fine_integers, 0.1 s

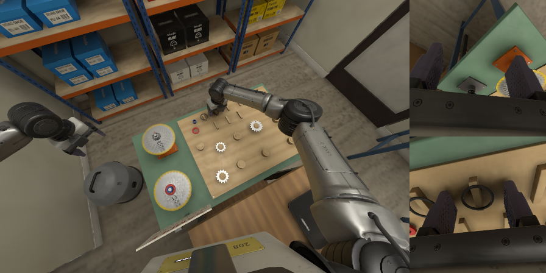R 609 -153 22, 0 0 -100, 24 -97 0, 65. L 460 380 203, 0 0 -100, 70 -71 0, 85. Base. Camera 215 -11 688, 35 -7 -93, -19 -98 0
60924,-15273,2226,-31171,-3825,44,6488,45990,37976,20260,-29065,-11916,-36,8530,0,0,0

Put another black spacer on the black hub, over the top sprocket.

60907,-15258,2231,-31177,-3825,33,3288,45988,37986,20264,-29065,-11917,-36,8530,1,-3,0
